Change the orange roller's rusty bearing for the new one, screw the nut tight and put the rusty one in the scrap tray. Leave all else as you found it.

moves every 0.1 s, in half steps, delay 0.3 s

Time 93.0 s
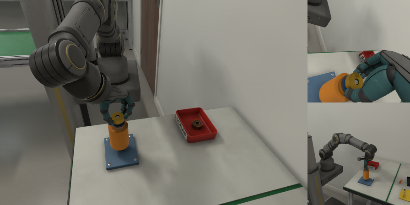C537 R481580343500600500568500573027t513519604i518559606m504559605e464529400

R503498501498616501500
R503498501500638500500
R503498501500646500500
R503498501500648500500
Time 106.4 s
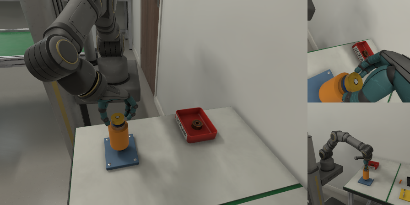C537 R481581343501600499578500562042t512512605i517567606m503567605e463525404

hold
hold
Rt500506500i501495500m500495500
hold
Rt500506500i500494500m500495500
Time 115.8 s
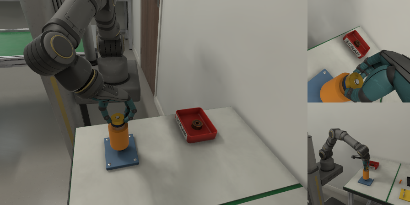C537 R481581343500600500597501523027t513519604i518559605m503559605e463519411

R502500499498626501500
R500500500498614501500
R500500500498604501500
R502498499498596501500
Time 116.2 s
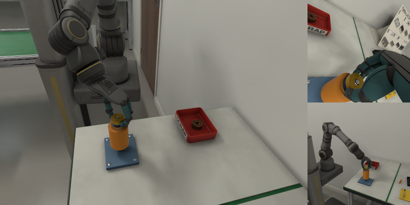C537 R481581343499600501581501441027t512519604i518558605m503559605e461510430

R502498499498590501500
R502500499498590501500
R501500497499598503500
R499498498499606503500
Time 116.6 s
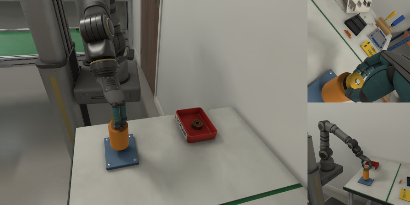C537 R481581343500600501530501404027t512520604i518559605m503560605e460508440

R499498498498620505500
R499498498498632505500
R499498498498644505500e562530414
R499498498500648504500
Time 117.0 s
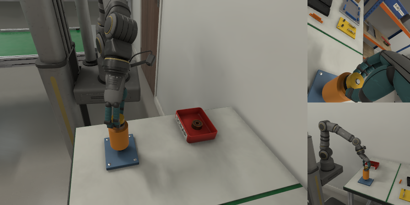C537 R481581343502600501475502403027t512520604i518559605m503560605e462508439

R497498499502650504500
R498498501501648502500
R501498502501632502500
R501498502501606502500
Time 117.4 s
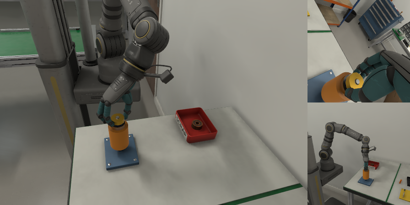C537 R481581343501600500413501451027t512520604i518559605m503559605e471512427

R501498502501568502500
R501498502501534502500
hold
hold
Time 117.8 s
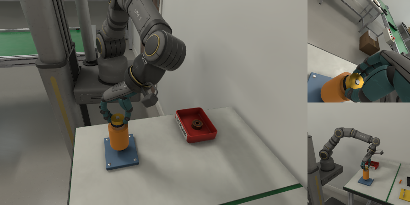C537 R481581343501600500404501528027t512519604i518558605m503559605e480523411

hold
R503498501500494500500t502511498i500493498m500496499
R503498501500486500500t500503500i500498500m500499500
R503498501500466500500t500499500i500501500m500501500
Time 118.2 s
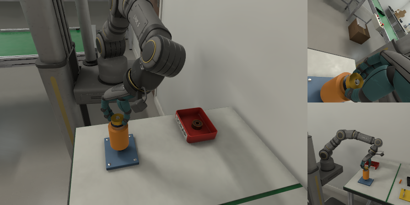C537 R481581343500600500409500542027t512519604i518558605m503559605e481526408

R503498501500444500500t500498500i500501500m500502500
R503498501500414500500t500498500i500502500m500502500e471450559
R503498501500388500500t499498500i500502500m500503500
R501498502500372500500t500495500i500506500m500505500
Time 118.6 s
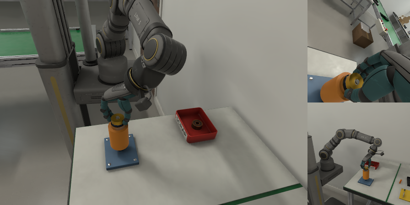C537 R481581343500600500405500531030t513518605i518560606m503560605e481525409

R504498503500364500500i500505500
R504500503500362500500
R504500503500364500500
R502498504499368498500
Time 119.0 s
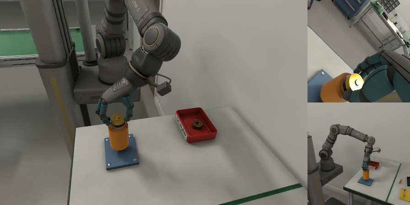C537 R481581343500600501405500468037t513515605i518564606m503564605e475516421

R502498504499372498500
R501498502499384498500
R500498500497398499500
R497498499497410499500
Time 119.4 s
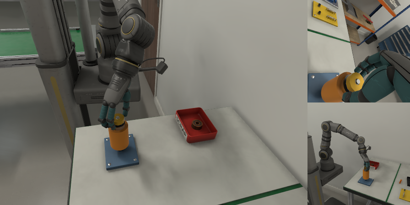C537 R481582343500600501458501409041t513512605i518566606m503566605e465509435

R496498497499414498500
R499498498499412498500
R501496497499408498500
R501496497499398498500
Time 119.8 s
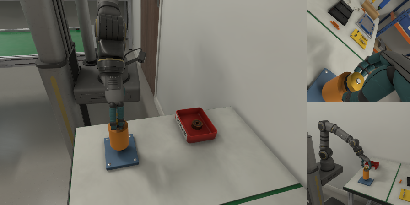C537 R481582344499600501517501401041t513512605i518566606m503566605e460508441

R501496497499382498500
R503498496498370496500
R502498499498364496500
R502500499501362497500e503550385
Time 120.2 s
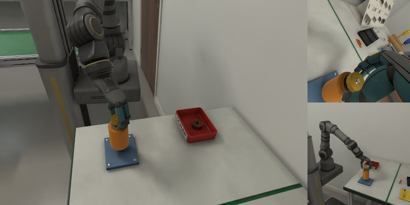C537 R481581344499600501566502425041t513512605i518566606m503566605e460509436

R500500500502360499500
R498500501502374499500
R498500501502396499500
R499500503502430499500
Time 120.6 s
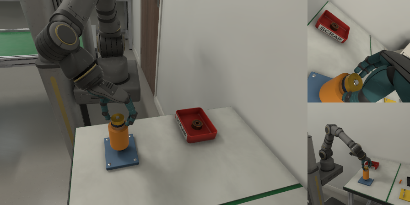C537 R481581343499600499600501494041t513512605i518566606m503566605e463514420

hold
hold
R501500502501496502500
hold
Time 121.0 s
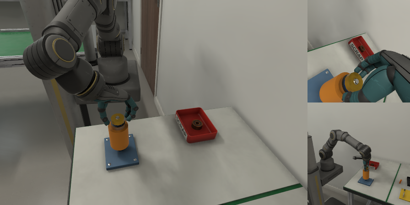C537 R481581343501600499587500549041t513512605i518566606m503566605e463523406

hold
R503500501500500500500t500505500i500496500m500497500
Rt500507500i500495500m500495500
Ri500494500m500495500
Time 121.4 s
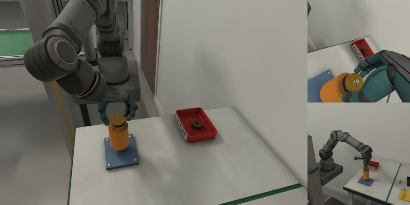C537 R481581343500600500585500552041t513512605i518566606m503566605e463524404

Rt500505500i500494500m500495500
Rt500500499i500494500m500495500
Rt500499500i500499500m500495500
Rt500502499i500497499m500500499
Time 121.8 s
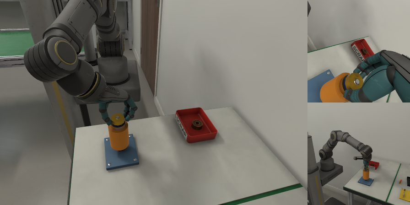C537 R481581343500600500585500552031t513518605i518561606m503562605e463524404

Rt501514498i499492498m500498499
Rt502524494i499486496m500495498
Rt501521494
R503498501500506500500i499486496m501493498
R503498501500528500500i499485496m501493498
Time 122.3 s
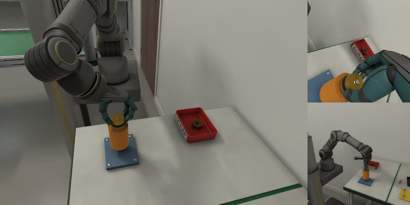C537 R481581343500600500585500552029t513518604i518559605m503560605e463524404

R503498501500556500500t502520494
R504498500500594500500
R504498500498622501500t502521494i499485496
R504498500498638501500t502522493i499484495
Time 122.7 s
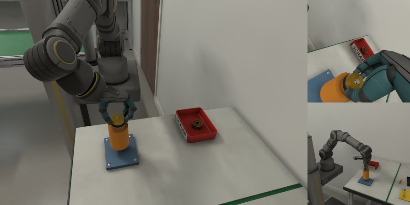C537 R481581343500600500588500548027t513520604i518559605m503559605e463523405

R503498501500644500500t502525492i499483495m500493498
R502500499500646500500t502527490i499482494m500492497
R502500499500642500500
R500500500498624501500
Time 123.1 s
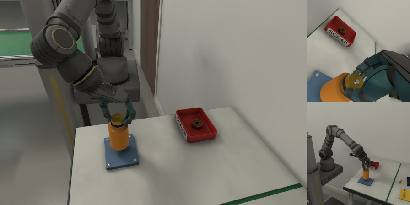C537 R481581343499600500599500487026t513519604i518558605m504558605e462514419

R500498500498606501500t503526491
R502498499498592501500
R502498499498588501500
R502498499498586501500
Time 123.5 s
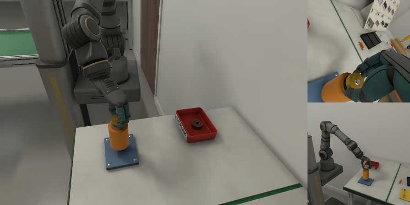C537 R481582343500600501558501418026t512521604i517559605m503559605e460509436

R501500497499588503500
R501498497499594503500
R499498498500604504500
R499498498498608505500
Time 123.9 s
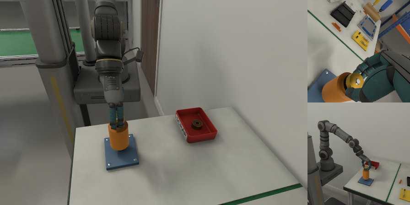C537 R481582343501600501508501400026t512521604i517559605m503559605e460508441

R499498498498604505500
R499498498497594504500
R499498498499582503500
R500498500501572502500
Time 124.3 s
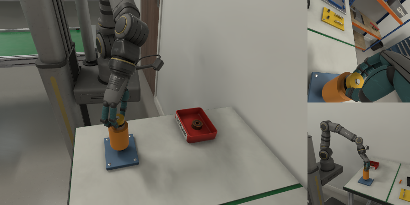C537 R481582343501600501452501412026t512521604i517559605m503559605e464509436

R500498500501566502500e529522450
R500498500501566502500
R498498501500566500500
R499498503500566500500
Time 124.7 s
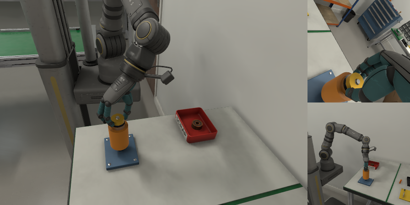C537 R481582343500600500415500447026t512520604i517559605m503559605e471512428

R499498503500564500500t508526491i499481494m501490497
R499498503500562500500
R500498504500554500500
R500498504500542500500t512526491
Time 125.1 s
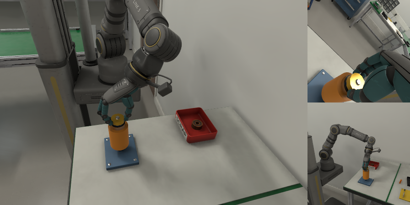C537 R481582342500600500402500482026t508520604i518558605m503559605e476516420

R502498504502526499500
R502498504
R501498502500504500500t514526491
hold
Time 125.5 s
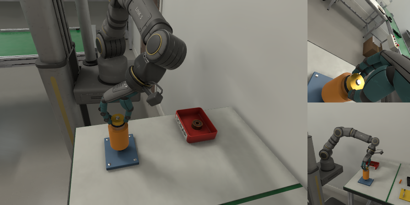C537 R481582342500600500401500514025t507521604i519557605m504560605e479521414

hold
Rt512522493i498485495m499492497
Rt505509499i499494499m500497499
Rt499500500i500501500m500501500
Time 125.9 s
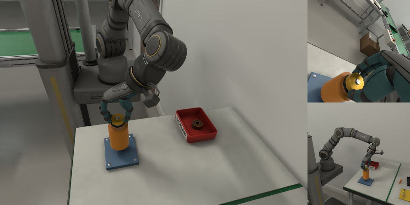C537 R481582343500600500402500519026t508520604i519558606m504559605e480522413

Rt500499500i500501500
Rt500499500i500502500m500502500
Rt501498500i500502500m500502500
Rt502494500i500505500m500505500
Rt504489500i499509500m500510500
Rt504486500i499513500m500515500
Rt504484500i499516499m500517500
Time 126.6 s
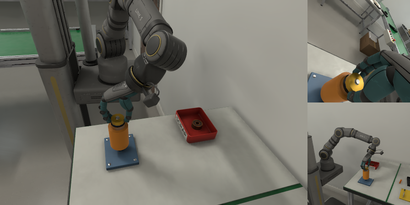C537 R481581343500600500402500519031t507518604i519561606m504561605e480522413

Rt502486500i499515499m500515500
Rt502491500m500508499
Rm500503500
Ri500501500
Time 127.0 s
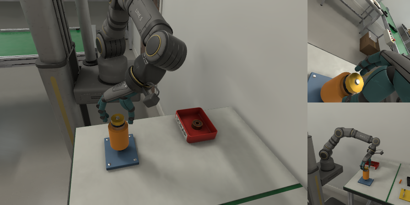C537 R481581343500600500402500519057t511505604i518573606m504575606e480522413

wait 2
R502496499
R502484499
R501472502
R503452505492502502500
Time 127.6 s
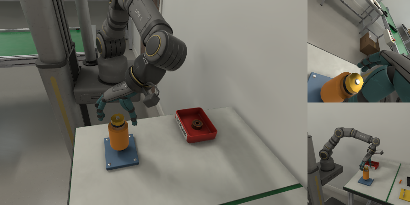C537 R481581343500600500402500519075t513496604i518583605m504583606e480522413

R505438511484506504500
R515428526470510506500
R525426541458512510500
R532434556451514513500
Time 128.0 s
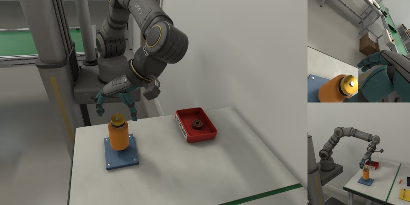C537 R481576343500600498402500520075t513496604i518583605m504583606e479521413

R537444562452514515500
R534462555461510512500
R528474544473508509500
R518486527
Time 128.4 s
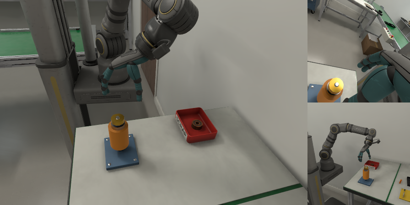C537 R485564349493596474404500527075t513496604i518583605m504583606e477515424

hold
hold
hold
hold
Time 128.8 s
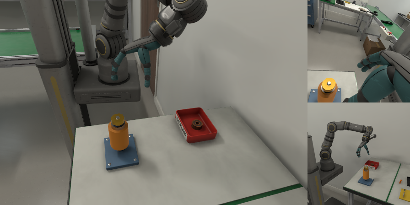C537 R489560356487591460405500531075t513496604i518583605m504583606e475512432

R500500500
hold
hold
hold
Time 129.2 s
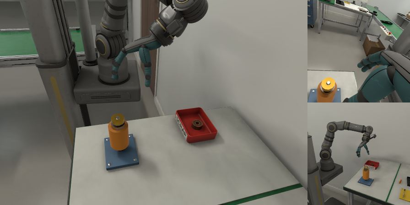C537 R489560356487591460405500531075t513496604i518583605m504583606e475512432

hold
hold
hold
hold
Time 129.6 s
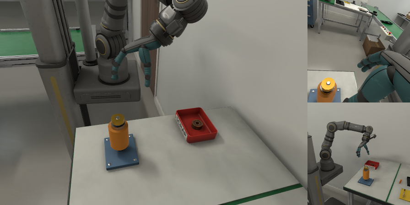C537 R489560356487591460405500531075t513496604i518583605m504583606e475512432

done
